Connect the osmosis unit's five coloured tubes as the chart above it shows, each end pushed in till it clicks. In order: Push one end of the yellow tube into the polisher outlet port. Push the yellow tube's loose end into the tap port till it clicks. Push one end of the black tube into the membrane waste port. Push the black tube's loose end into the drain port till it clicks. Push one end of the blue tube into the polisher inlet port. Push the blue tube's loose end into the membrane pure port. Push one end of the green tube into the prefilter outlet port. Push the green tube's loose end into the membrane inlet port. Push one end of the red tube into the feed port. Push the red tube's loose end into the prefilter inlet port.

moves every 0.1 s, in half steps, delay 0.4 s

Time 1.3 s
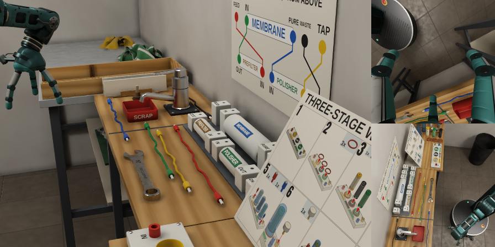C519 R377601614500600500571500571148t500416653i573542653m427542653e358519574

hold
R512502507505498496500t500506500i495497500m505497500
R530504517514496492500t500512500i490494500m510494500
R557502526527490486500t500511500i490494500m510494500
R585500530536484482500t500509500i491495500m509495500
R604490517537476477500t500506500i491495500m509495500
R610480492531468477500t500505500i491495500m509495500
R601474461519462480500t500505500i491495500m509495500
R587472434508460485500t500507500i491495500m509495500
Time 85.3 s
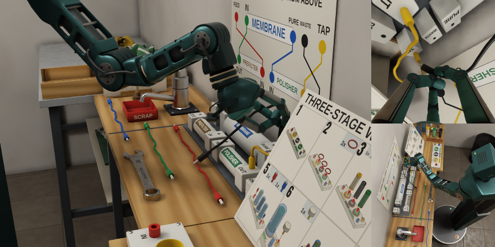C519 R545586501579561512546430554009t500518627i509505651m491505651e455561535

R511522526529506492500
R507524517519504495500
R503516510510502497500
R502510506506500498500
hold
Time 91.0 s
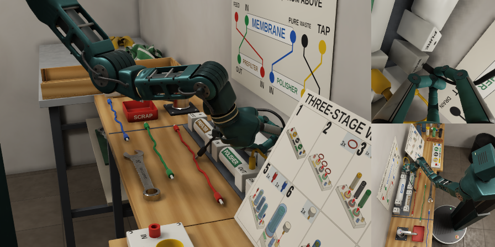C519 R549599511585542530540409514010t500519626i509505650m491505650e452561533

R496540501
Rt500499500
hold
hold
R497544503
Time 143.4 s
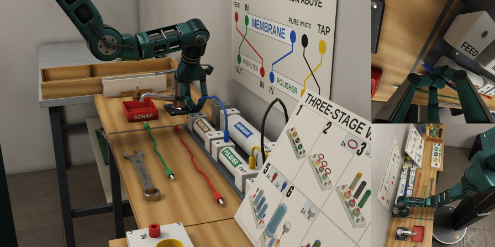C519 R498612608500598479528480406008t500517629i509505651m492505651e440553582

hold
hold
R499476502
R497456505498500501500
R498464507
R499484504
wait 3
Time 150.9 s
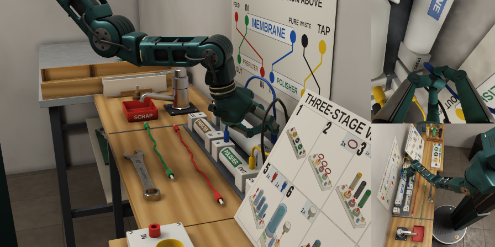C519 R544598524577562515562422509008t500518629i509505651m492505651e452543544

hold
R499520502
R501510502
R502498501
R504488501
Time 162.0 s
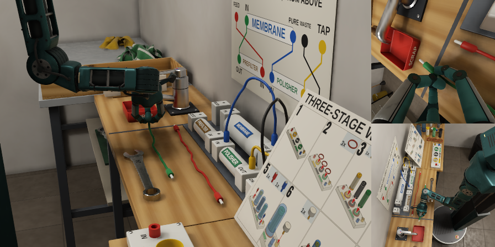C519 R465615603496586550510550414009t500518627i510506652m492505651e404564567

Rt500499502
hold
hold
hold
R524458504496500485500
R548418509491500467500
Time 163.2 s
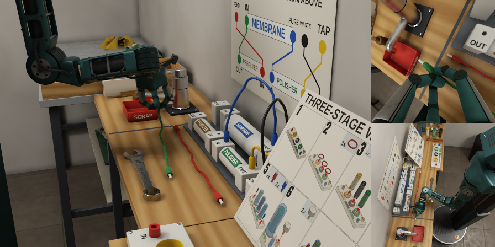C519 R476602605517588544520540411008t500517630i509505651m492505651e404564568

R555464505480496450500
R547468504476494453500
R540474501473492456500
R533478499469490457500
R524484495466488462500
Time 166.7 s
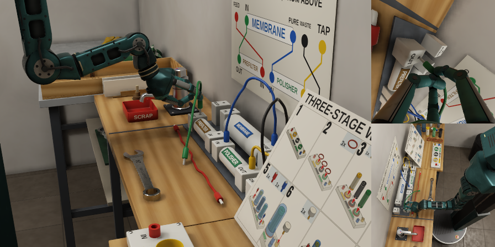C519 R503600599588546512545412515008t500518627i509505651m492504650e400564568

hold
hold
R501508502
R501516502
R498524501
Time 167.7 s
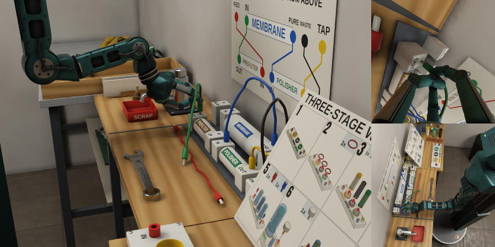C519 R502603600588545513544411514009t500518627i510505651m492504650e399564568

Rt500500502
hold
hold
R498518499
R499508498
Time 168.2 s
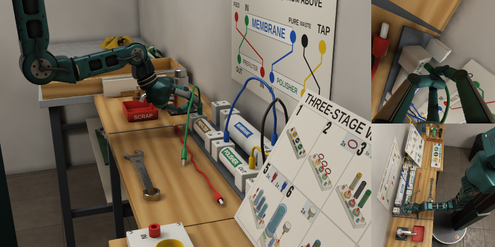C519 R502606600589544513542410514010t500518628i510506651m490506650e399564567

R500498500
R502490499
R502488499
R502488499t500500498
hold
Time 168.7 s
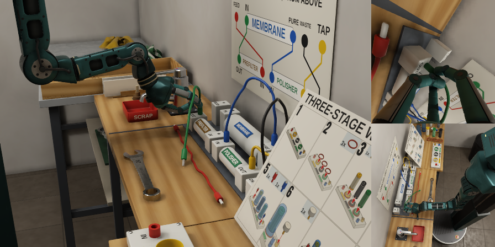C519 R502605600588545513544411514010t500518629i509505651m491505650e399564567

hold
Rm513492491
hold
Rt500500501m513492490
Ri509505499m495503502
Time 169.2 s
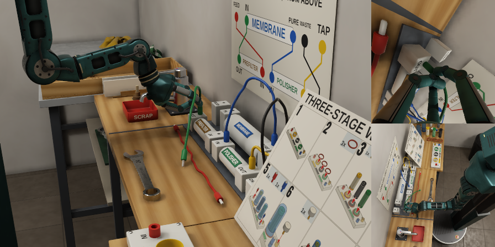C519 R502605599587547512546412515008t500518627i509505650m492505650e400564568

Rt500499501i511506498
Rt500499501i511506498
Rt500499502i504502502
Ri498499503
Rt500500502i496498503
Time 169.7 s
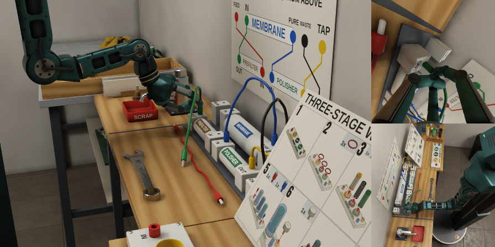C519 R503604599587547512545412515011t500518628i511507649m491505650e400564568

Rt500500503i496498502
Rt500500501
Rt500500498
hold
hold
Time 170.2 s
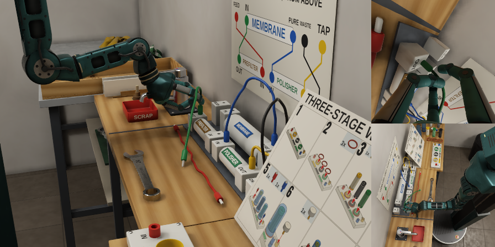C519 R503603600588546512545412515017t500517631i516509652m487508652e400564568

Rt500500499
hold
R494496500
R474486497t500500501
R454468492499498498500
R448442485495492495500t500500502
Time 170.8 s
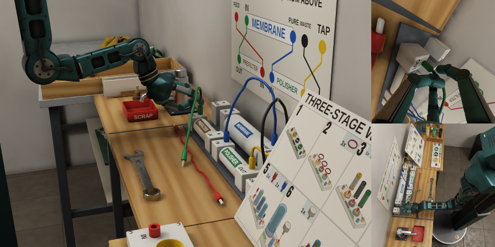C519 R502604599588547512545412515016t500517629i514508653m487508652e400564568

R463424479489484491500t500500501
R503426474480478489500t500501498
R536438467474474489500
R555452458469474492500
R552464448466476497500t500500499
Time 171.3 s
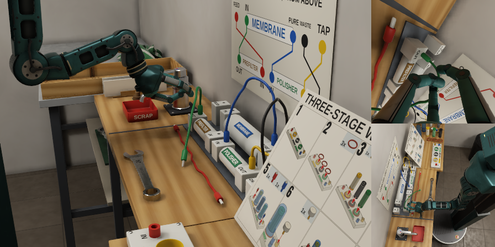C519 R493592597588544516541411521016t500517631i514508653m487508652e391563563

R545476438465478501500
R536488428464480506500
R524504423463480515500t500500501
R512516418463480523500
R499528415467482530500t500499502
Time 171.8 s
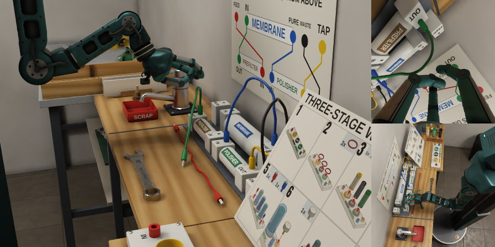C519 R504580585586546524529419552017t500518628i514508653m487508652e399564568

R488536412470482535500
R475538411474480541500t500499502
R465540410479480543500t500499502
R455542413484480546500t500500501
R451544422490480544500t500501498
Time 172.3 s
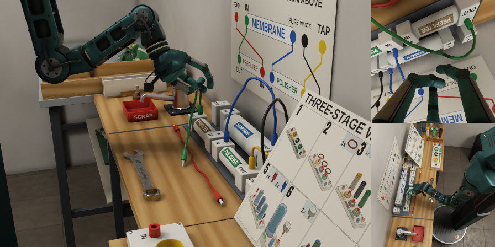C519 R506586563569570521531446578016t500517629i514508653m487508652e411563567

R452544441495482541500t500501497
R460546459499486534500
R478544479500490521500
R490538493499494511500
R496524499499498504500
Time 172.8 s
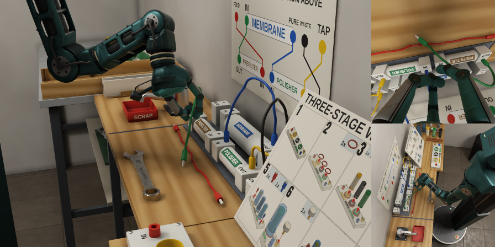C519 R493598542532592521532468589016t500517629i514508653m487508652e420561562

R498510501t500500501
hold
Rt500499502
Rt500499502
Rt500499502
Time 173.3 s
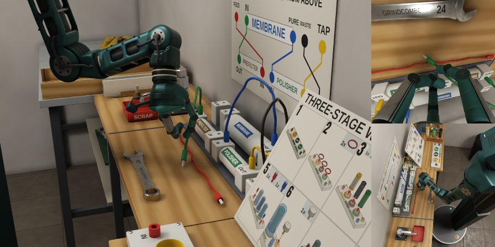C519 R490606539521595523531471591016t500518629i514508653m487508652e421561561

R503506503
R507524509496502501500t500501497
R510538512496504501500
R510540512
R508534508
R506526507
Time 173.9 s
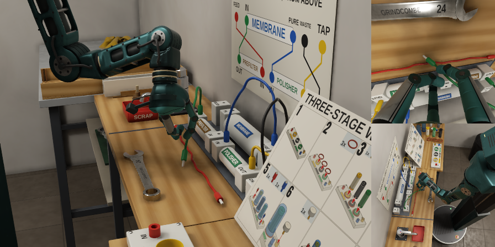C519 R490608540521595522531472591016t500517631i514508653m487508652e421561562

R504518505498500501500
hold
R500504500500500500500t500500501
hold
R500500500t500499502
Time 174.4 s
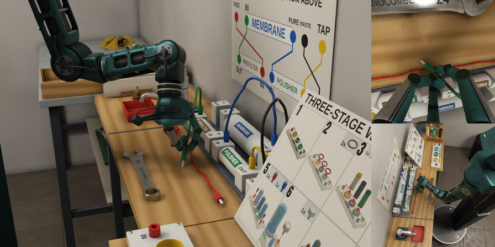C519 R492616542521596520532473591016t500518628i514508653m487508652e422561562

Rt500499502
Rt500499502
Ri487492495m512493495
Rt500501498i484491492m515491492
Rt500501497i482490489m517490490
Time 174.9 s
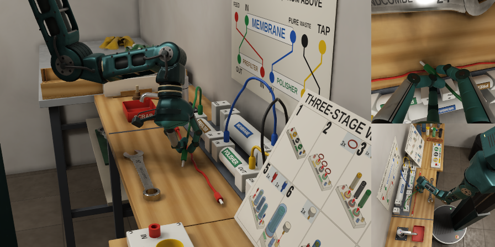C519 R492616542521596521532473591016t500517630i514508653m487508652e422561562

Ri479488485m521488485
hold
hold
hold
Rt500500501
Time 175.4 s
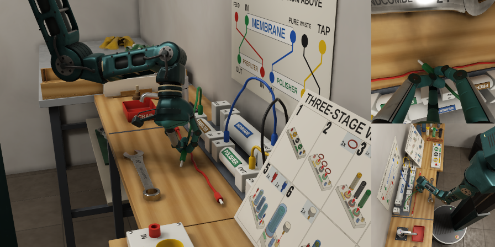C519 R492616542521596520532473591010t500517628i510506651m491505651e422561562

hold
hold
hold
hold
hold
hold
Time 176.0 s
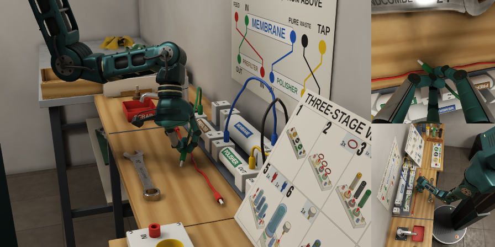C519 R492616542521596521532473591009t500517629i510506651m491505651e422561562

hold
hold
hold
hold
hold
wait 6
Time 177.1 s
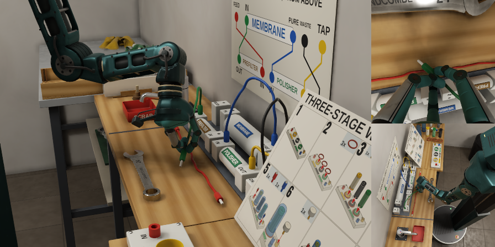C519 R492616542521596521532473591009t500518629i510506651m491505650e422561562

hold
hold
hold
hold
hold
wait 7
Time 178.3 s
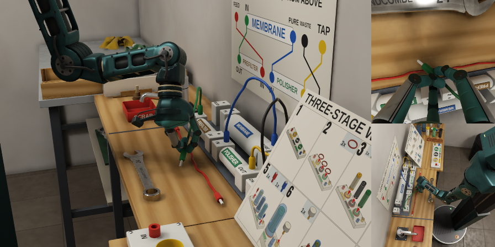C519 R492616542521596521532473591009t500518629i510506651m491505650e422561562

hold
hold
hold
hold
hold
hold
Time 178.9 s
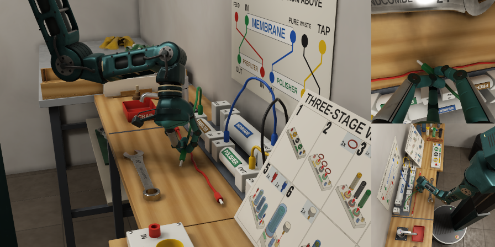C519 R492616542521596521532473591009t500518629i510506651m491505650e422561562

hold
hold
hold
hold
hold
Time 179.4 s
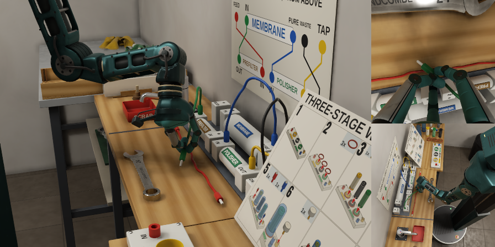C519 R492616542521596521532473591009t500518629i509505651m491505650e422561562

hold
R502478499
R504460499
R504464499
R502482499
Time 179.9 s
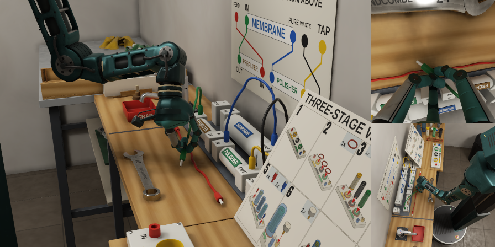C519 R492616542521596521532473591009t500518629i509505651m491505650e422561562

hold
hold
hold
hold
R509452504500502492500
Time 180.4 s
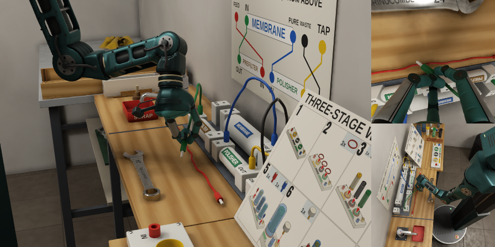C519 R493610542521596520532473591009t500518629i509505651m491505650e423561562

R522408511500504485500
R538394523503506474500
R550408538507508467500
R557434561520512467500
R554462581531514471500
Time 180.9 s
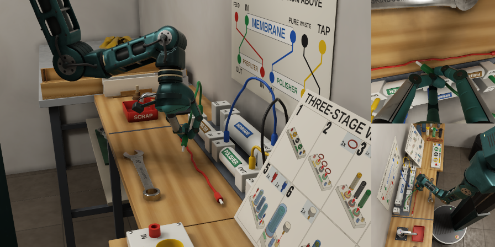C519 R495601543526594520532472590009t500518629i509505651m491505650e424560562

R547486595540514479500
R539502603546512485500
R531514603549512490500
R526522599548510495500
R532520591548512495500
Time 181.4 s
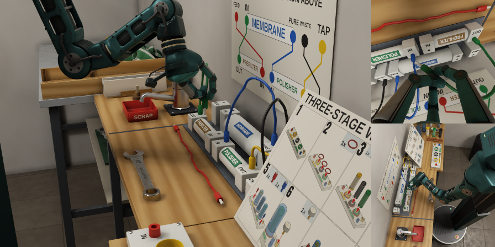C519 R509585560552579533532447579009t500518629i509505651m491505650e426560564

R541516580545514491500
R550512559538514487500
R550510538529514484500
R536514519517510487500
R519522509509506493500
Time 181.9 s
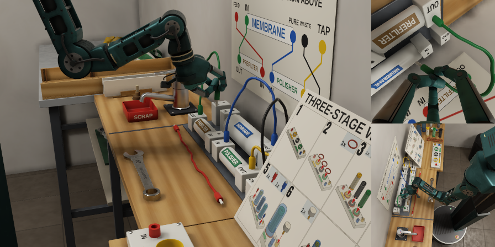C519 R519589585563556555534417545009t500518629i509505651m491505650e425560566

R509518502503502497500
R504512501
hold
hold
hold
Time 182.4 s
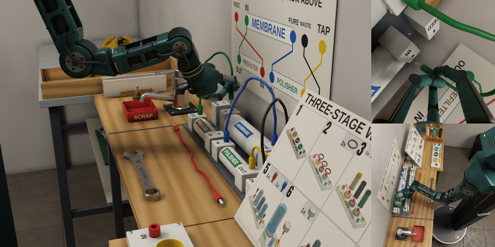C519 R527592591571541557529409530009t500518629i509505651m491505650e426560567

R504502505501500504500
R510506512503500510500
R509506510503500510500
R504504505
hold
hold
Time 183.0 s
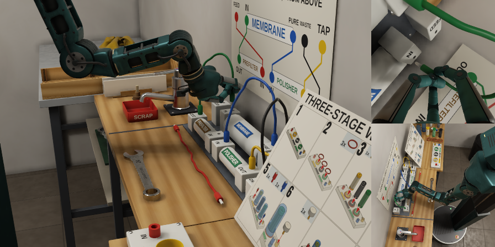C519 R528593592570542557530409529009t500518629i509505651m491505650e428559567

hold
R500502500
R502506499
R501510502
R500510500
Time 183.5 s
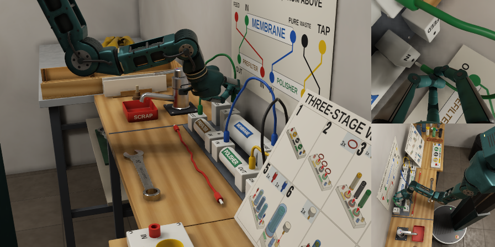C519 R529594593569544558533410528009t500517629i509505651m491505650e429559567

R498510501
R499510498
R497506497
R494502493
R492500494
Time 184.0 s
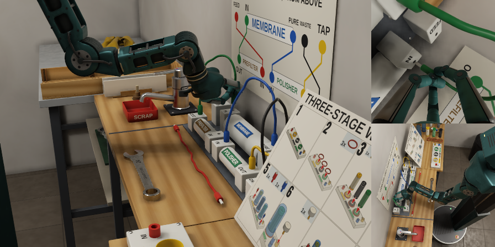C519 R529596593569544558533410528009t500518629i509505651m491505650e429559567

R495500495
R497500497
R497500497
hold
hold
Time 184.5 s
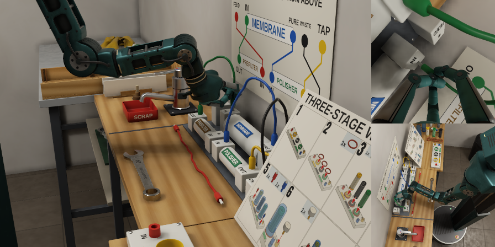C519 R528597592569544558533410528009t500518629i509505651m491505650e428559567

hold
R498508501
R498518501
R496524501
R494532500t500501497
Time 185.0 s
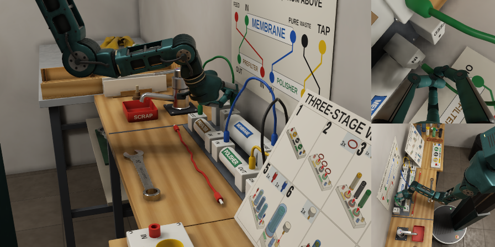C519 R527597592569544558533410528009t500517629i509505651m491505650e428560566

R494534500
R492540500t500500498
R490542501
R490542501
hold
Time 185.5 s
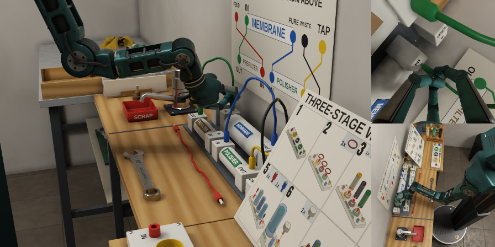C519 R528599592570542558531409528009t500518628i509505651m491505650e427560566

Rt500500501
R489540499
hold
hold
R489522499
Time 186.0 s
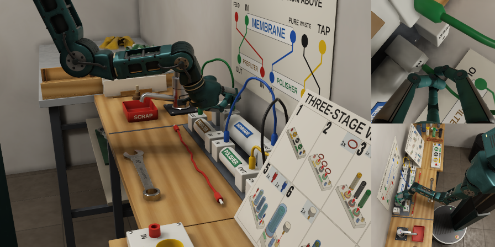C519 R528600592571540558530408527009t500518627i509505651m491505650e427560566

R491512498
R494502500
R496492499
R496490499t500500499
R496490499
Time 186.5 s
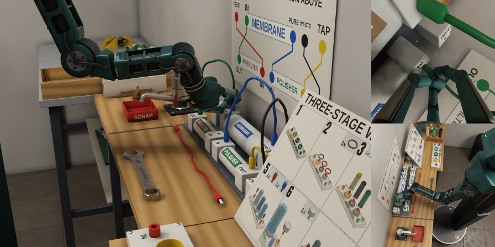C519 R528601592570542558531409528009t500518628i509505651m491505650e428560567

Rt500500499
hold
hold
Ri508505499m492505499
Rt500500501i511506499m489506499
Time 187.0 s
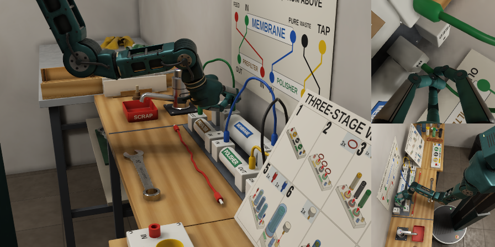C519 R528600592569544558534410528009t500518627i509505651m491505650e428560567

Ri511506498m489506498
Rt500500501i505503501m495503501
Rt500500502i498499503m502499503
Ri496497503m504498503
Rt500499502m504497502
Rt500499502
